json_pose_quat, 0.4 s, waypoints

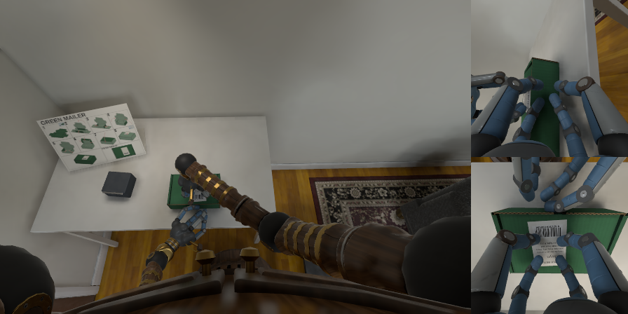R 509 159 95, 5 -1 -100, 73 68 3, 51, tips 0 -39 179, 33 1 179, 0 32 179, -33 0 179. L 397 148 45, 75 -57 -34, -65 -58 -48, 37, tips 0 27 179, 29 -1 179, 0 -29 179, -13 0 179. Base. Camera 97 -2 1140, 48 -3 -88, -6 -100 0
{"right": {"position": [0.509, 0.159, 0.095], "rotation": [0.022, 0.397, 0.917, 0.007], "gripper": 0.051, "thumb": [0.000, -0.039, 0.179], "index": [0.033, 0.001, 0.179], "middle": [0.000, 0.032, 0.179], "ring": [-0.033, 0.000, 0.179]}, "left": {"position": [0.397, 0.148, 0.045], "rotation": [0.030, 0.679, -0.457, 0.575], "gripper": 0.037, "thumb": [0.000, 0.027, 0.179], "index": [0.029, -0.001, 0.179], "middle": [0.000, -0.029, 0.179], "ring": [-0.013, 0.000, 0.179]}, "base": [0.000, 0.000, 0.000]}

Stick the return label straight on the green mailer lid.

{"right": {"position": [0.477, 0.156, 0.099], "rotation": [0.016, 0.398, 0.917, 0.008], "gripper": 0.038, "thumb": [0.000, -0.022, 0.177], "index": [0.028, 0.004, 0.179]}, "left": {"position": [0.393, 0.149, 0.045], "rotation": [0.033, 0.677, -0.459, 0.574], "gripper": 0.040, "middle": [0.001, -0.033, 0.180]}}
